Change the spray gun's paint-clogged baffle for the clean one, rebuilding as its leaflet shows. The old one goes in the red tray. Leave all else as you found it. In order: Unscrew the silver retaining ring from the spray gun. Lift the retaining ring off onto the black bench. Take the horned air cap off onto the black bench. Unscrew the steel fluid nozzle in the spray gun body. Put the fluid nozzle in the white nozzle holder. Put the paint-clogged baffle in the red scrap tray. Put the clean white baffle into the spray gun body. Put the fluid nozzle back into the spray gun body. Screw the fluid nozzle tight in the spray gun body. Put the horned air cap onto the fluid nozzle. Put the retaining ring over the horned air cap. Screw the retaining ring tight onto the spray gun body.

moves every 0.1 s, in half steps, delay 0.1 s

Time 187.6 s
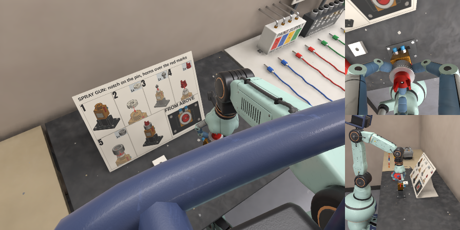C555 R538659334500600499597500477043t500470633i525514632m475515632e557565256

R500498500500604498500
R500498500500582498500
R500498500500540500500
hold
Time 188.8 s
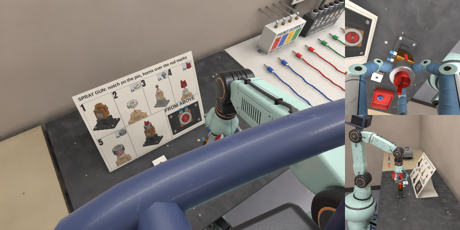C555 R538659334500600500545500411043t500470634i525514632m474514632e557565256

Rt500509496i489493495m511492494
Rt500500499i500499500m501500500
R498498502500498500500t500498500i502501500m499501500
R498498502500490500500t500496501i503502501m497502501
R500498500500454500500t500493505i508504508m492504508
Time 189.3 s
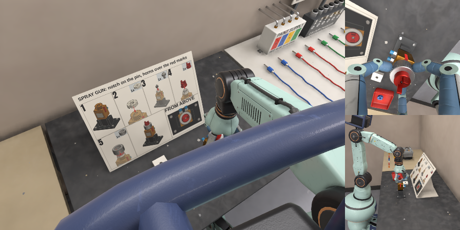C555 R538659334500600500545500411045t500469634i526515633m473515633e557565256

R500500500500416500500t500492507i509505509m492505509
R500500500500400500500t500495506i505503506m496503506
R500500500500396500500t500499502i501500501m500500501
R500500500500394500500i499499499
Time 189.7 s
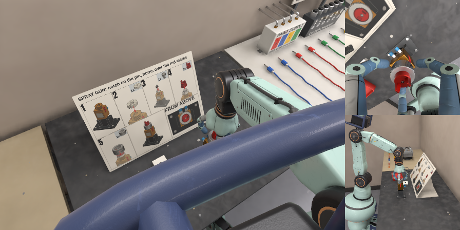C555 R537658334500600500579500438064t500461640i535520641m465520641e557565256

R500500500500396500500
R500500500500396500500
R502500500500396500500
R502500500498396500500
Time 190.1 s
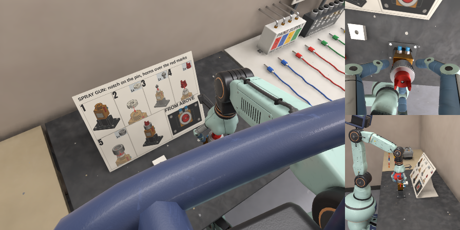C555 R537658334501600500597499524063t500461641i534519641m466519641e558565256

R500500500498396500500
R500500500500396502500
R500500500500396502500
R500500500500394500500
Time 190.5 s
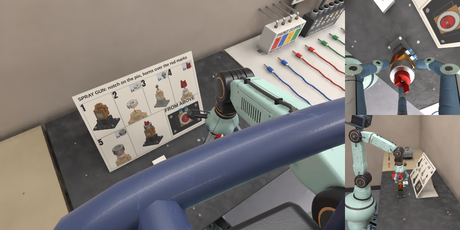C555 R538658334500600500551500586063t500461641i534519641m466519641e557565256

R500502500500396500500
R500500500500396500500
R500500500500396500500
R500500500500394500500
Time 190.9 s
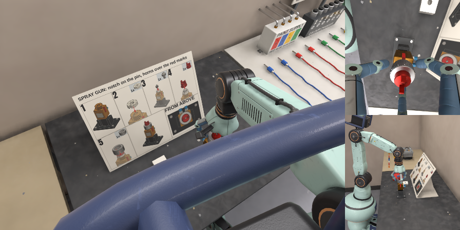C555 R538658334500600500474500596063t500461641i534519641m466519641e557565256

R500500500500396500500
R500500500500396500500
R500500500500394500500
R500500500500394500500
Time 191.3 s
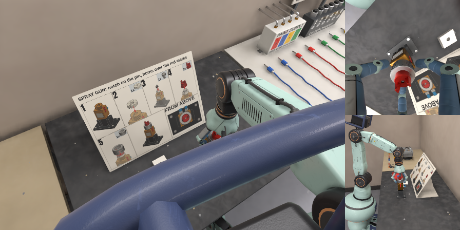C555 R538658334499600500412499548063t500461641i534519641m466519641e557565256

R500500500500396500500
R500500500500398500500
R500500500500396500500
R500500500500396500500
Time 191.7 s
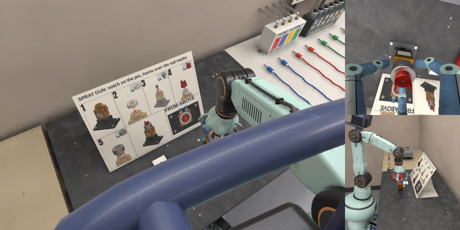C555 R538658334499600500404499471063t500461641i534519641m466519641e557565256

R500500500500404500500
R500500500500440500500
hold
hold
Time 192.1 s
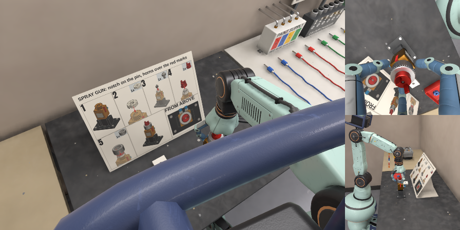C555 R538658334500600499443499418063t500461641i534519641m466519641e557565256

hold
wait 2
R500502500
hold
hold
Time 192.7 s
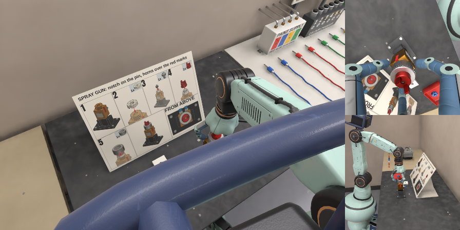C555 R538659334500600500443499418063t500461641i534519641m466519641e557565256

hold
Rt500504496i495498494m505498494
R498500498t500505494
Ri496498494m504498494
Rt500502498i496497497m504498496
Rt500501499i496497498m504498497
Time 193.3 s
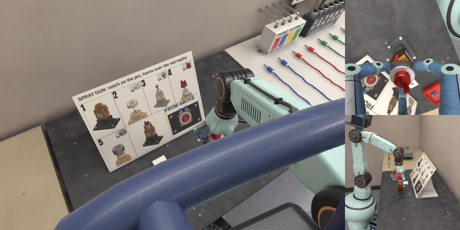C555 R537659334500600499443499418053t500465636i529517635m470517636e557565256

Rt500501499i496498499m504498499
Rt500502498i501501500m499500500
Rt500503498
Rt500504499
